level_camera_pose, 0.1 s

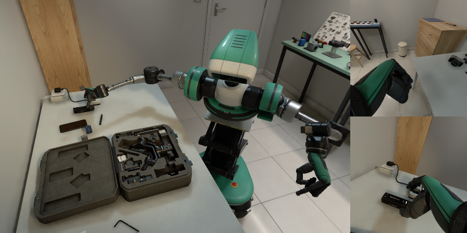R -534 791 1250, -51 86 7, -30 -26 92, 60, tips 15 9 125, 23 84 126, 6 85 125, -10 40 67, -22 39 60. L 418 634 474, -56 79 -24, -40 0 92, 0, tips 21 -44 80, 17 -48 124, 6 -44 74, -10 -41 66, -22 -39 59. Base. Camera 1615, 1 58 81, 100 -2 0
R367698562449586507470474592060t500500500i500500500m500500500r500500500l500500500 L605659369444579476460500592000t500500500i500500500m500500500r500500500l500500500 B500500500

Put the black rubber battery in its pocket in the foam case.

R365699562449586507469474592060r500500499l500499499
